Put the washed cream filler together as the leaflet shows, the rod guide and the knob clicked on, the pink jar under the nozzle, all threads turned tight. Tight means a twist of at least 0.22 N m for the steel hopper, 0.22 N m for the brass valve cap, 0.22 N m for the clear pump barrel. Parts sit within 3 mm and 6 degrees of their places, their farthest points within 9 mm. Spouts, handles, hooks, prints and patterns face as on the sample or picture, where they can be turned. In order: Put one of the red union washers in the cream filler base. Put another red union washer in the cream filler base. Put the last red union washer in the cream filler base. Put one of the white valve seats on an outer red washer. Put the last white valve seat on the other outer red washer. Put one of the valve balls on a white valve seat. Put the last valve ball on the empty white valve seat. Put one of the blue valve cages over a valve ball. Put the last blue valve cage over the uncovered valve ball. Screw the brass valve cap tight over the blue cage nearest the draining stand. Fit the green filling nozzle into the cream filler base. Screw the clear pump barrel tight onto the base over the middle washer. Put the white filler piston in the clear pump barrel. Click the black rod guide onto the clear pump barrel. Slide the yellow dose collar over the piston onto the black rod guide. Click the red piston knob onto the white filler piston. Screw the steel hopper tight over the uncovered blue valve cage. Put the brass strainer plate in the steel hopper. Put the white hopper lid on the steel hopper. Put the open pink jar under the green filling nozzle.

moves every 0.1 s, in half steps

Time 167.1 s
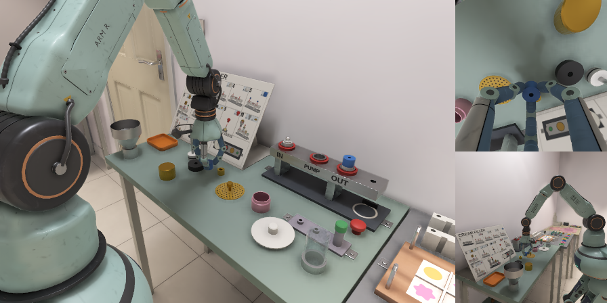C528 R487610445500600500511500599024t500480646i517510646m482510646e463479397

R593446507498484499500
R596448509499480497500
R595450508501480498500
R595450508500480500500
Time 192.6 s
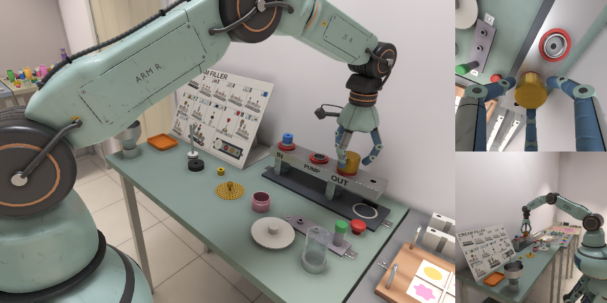C528 R579591417500600500564500576060t500462647i533519647m467519647e506501378

R500500500500386500500
R500500500499384502500
R500500500498384499500
R500500500498384499500
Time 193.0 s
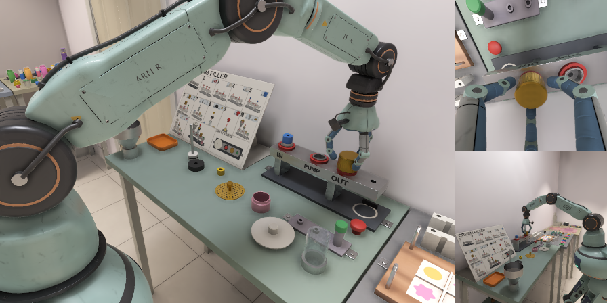C528 R580591417500600500483500599060t500462647i533519647m467519647e506501378

R500500500498382499500
R500500500498384499500
R500500500500384500500
R500500500500392500500t500505500i495498500m505497500
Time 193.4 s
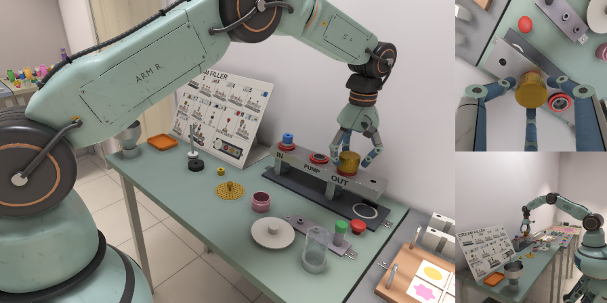C528 R580591417500600500414500552060t500463647i533519647m467519647e506501378

R500500500498424499500
R500500500498460499500t500505500i495498500
R502500501500486500500t500505500i496497500m505497500
Rt500505500i500499500m505497500
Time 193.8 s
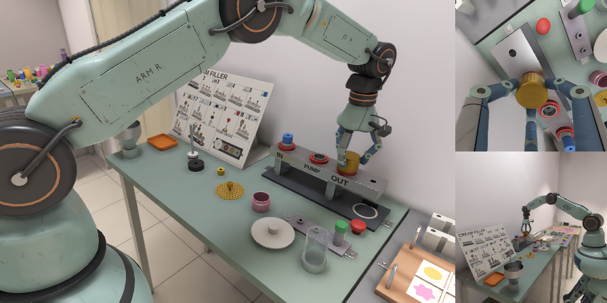C528 R580591417500600500404500527049t500468647i529517647m472516647e506501378

R500500500t500500499m502499500
R500500500500500500500t500509497i488492496m511493496
R500500500500508500500t500518493i476486489m522487489
R500500500500548500500t500525489i469482483m530483483
R500500500500590500500t500524490m529483484
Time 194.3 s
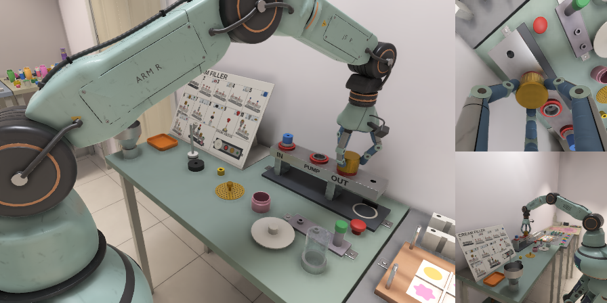C528 R580591417500600500409500540045t500470646i527516646m474515646e506501378

R500498500502610501500
R500498500502614501500i470482484
R498498499500614500500
R498498499500614500500
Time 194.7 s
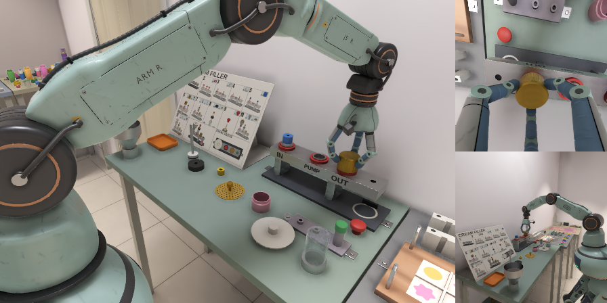C528 R580591417500600499468500595045t500470646i527516646m475515646e507501378

R500498500502616501500
R499498502503616499500
R499498502501616498500
R499498502502614501500
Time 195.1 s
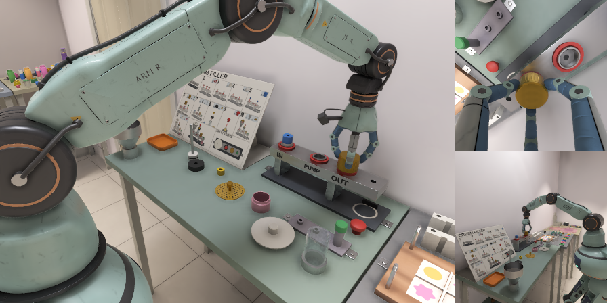C528 R580591417500600499551501586045t500470646i527516646m474515646e506501378

R499498502502616501500
R499498502503616499500
R498498504501616498500
R500498504501616498500
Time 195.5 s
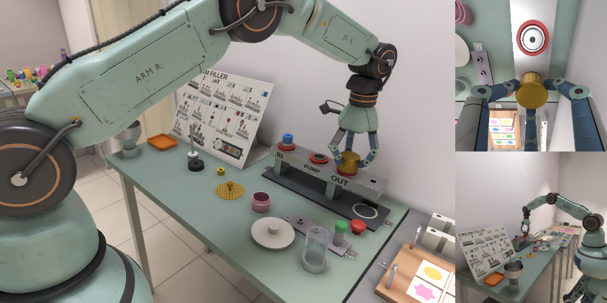C528 R579591417500600500599500517045t500470646i527517646m474515646e506501378

R501498503503616499500
R501498503503614499500
R501498503503616499500
R501498503501618498500
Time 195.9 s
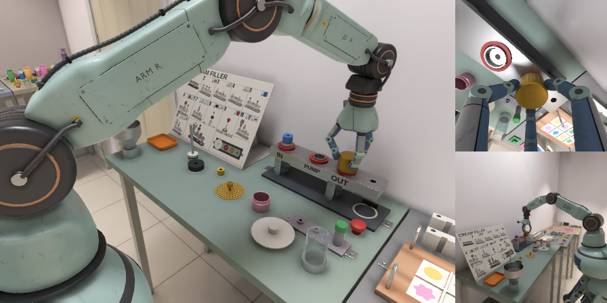C528 R579591417500600500577500436045t500470646i527517646m474514646e506500378

R503498503500614500500
R503498503500608500500i472481484m529485484
R504498502501582498500
R502498501501552498500
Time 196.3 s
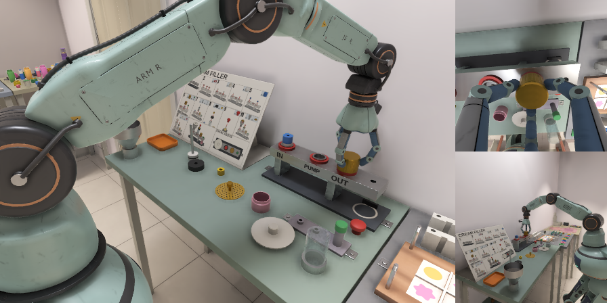C528 R579591417499600500512500401045t500470646i527516646m474515646e506501378

R504498502501538498500
R504498502501534498500
R504498502501536498500
R504498502500534500500i469484484m527481484
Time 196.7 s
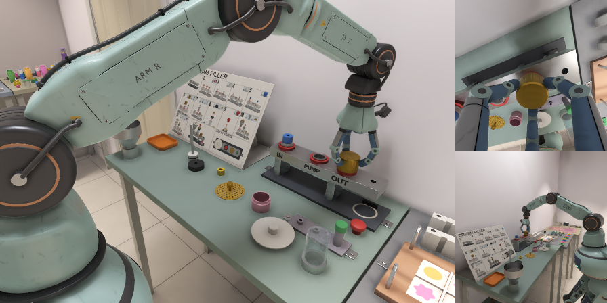C528 R579591417500600500485500401045t500471646i529513646m476518646e506500378

R504498502500526500500
R504498500501518498500i467488484m524477484
R503498499501514498500
R503498499500512500500i466490484m524475484
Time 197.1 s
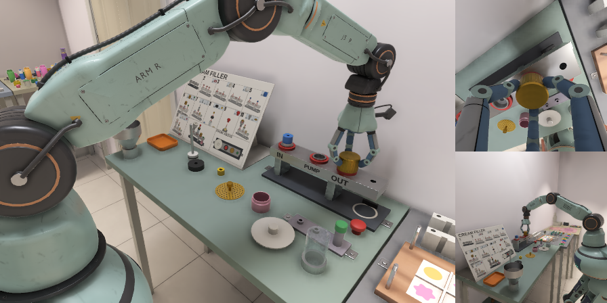C528 R579592417500600500471501404045t500471646i529512646m477519646e506500378

R500500500500498500500
Ri466491484m523474484
hold
hold
hold
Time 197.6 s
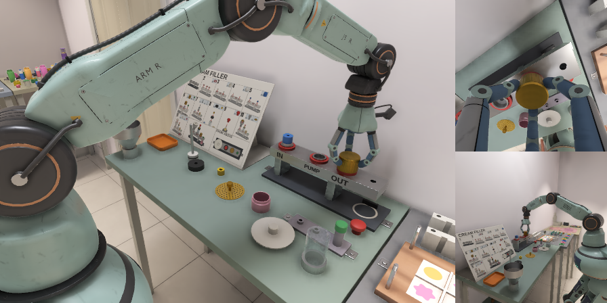C528 R579591417500600501472501404045t500470646i529514646m476518646e506500378

Rt500516494i475492490m519482490
R500498500t500505498i492498498m505494498
Rt500499500i501501500m499501500
R500494500t500497500i503502500m497501500
R500486500t500495500i504503500m495502500
R499474497500496500500t500492500i505505500m492501500
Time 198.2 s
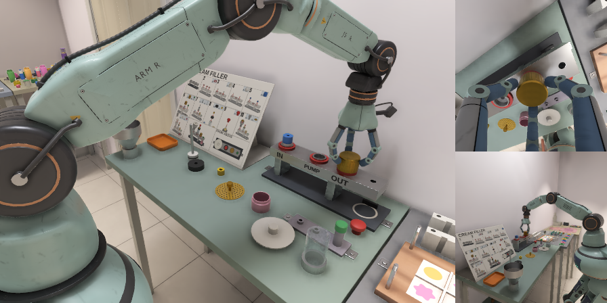C528 R579589417500600500472500404054t500466646i532516647m472520646e506500378

R494454484500476500500t500494500i503504500
R486440466500452500500t500504500i495500500m502495500
R477462442498426499500t500510500i489496500m507494500
R473494425498408499500t500502500i495498499m504496499
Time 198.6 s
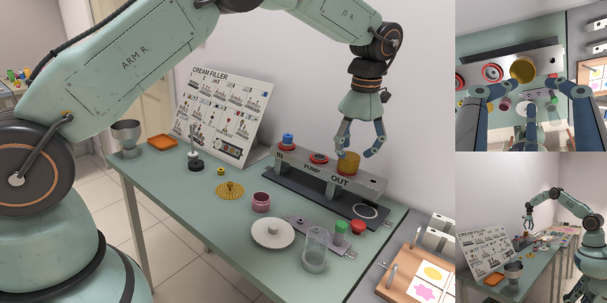C528 R576581408501600500514500401048t500469646i528516647m472516647e502490374

R474514423497400501500t500510497i486492495m514492495
R473522425497398501500t500502500i497498499m503498499
R474528430497396501500t500511497i487493496m512493496
R475530432500396500500t500500502i502501503m497501503
